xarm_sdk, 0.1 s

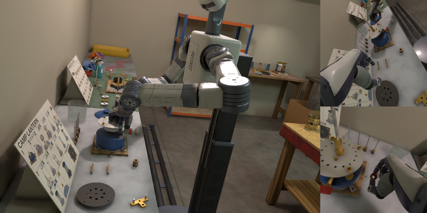R 433 -111 942, 6 26 -96, 98 -20 0, 7, tips 18 31 106, 18 62 108, 6 44 66, -9 40 59, -21 40 53. L 444 346 1063, 0 0 -100, -25 97 0, 28, tips 15 -17 124, 15 -76 125, 6 -43 74, -10 -40 66, -22 -39 59. Base. Camera 513 1325 1538, -19 -92 -33, -98 14 15
right.set_servo_cartesian([433.1, -111.5, 941.9, 179.8, -15.4, 78.6])
right.set_gripper_position(62)
right.move_thumb(17.8, 30.9, 106.3)
right.move_index(17.8, 62.0, 108.1)
right.move_middle(6.4, 43.6, 66.0)
right.move_ring(-9.5, 40.0, 58.7)
right.move_little(-21.0, 39.9, 53.2)
left.set_servo_cartesian([444.5, 345.9, 1062.6, 179.8, 0.0, -165.4])
left.set_gripper_position(245)
left.move_thumb(15.3, -17.2, 124.1)
left.move_index(15.3, -76.4, 125.4)
left.move_middle(6.0, -43.4, 74.1)
left.move_ring(-10.0, -40.4, 66.1)
left.move_little(-21.8, -39.0, 59.1)
base.move(0.0, 0.0, 0.0)

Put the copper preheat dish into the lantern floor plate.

right.set_servo_cartesian([438.8, -80.6, 985.9, 179.8, -15.4, 63.1])
right.set_gripper_position(0)
right.move_thumb(17.4, 32.7, 105.1)
right.move_index(18.3, 57.0, 106.0)
right.move_middle(6.4, 44.6, 64.7)
right.move_ring(-9.5, 40.9, 57.8)
right.move_little(-20.9, 40.8, 52.4)
left.set_servo_cartesian([445.1, 346.0, 1062.5, 179.8, 0.0, -165.4])
left.move_thumb(15.4, -17.1, 124.1)
left.move_index(15.3, -76.1, 125.3)
left.move_middle(5.8, -43.5, 73.8)
left.move_ring(-10.0, -40.2, 65.6)
left.move_little(-21.3, -39.2, 58.9)
base.move(0.0, -0.1, 0.0)
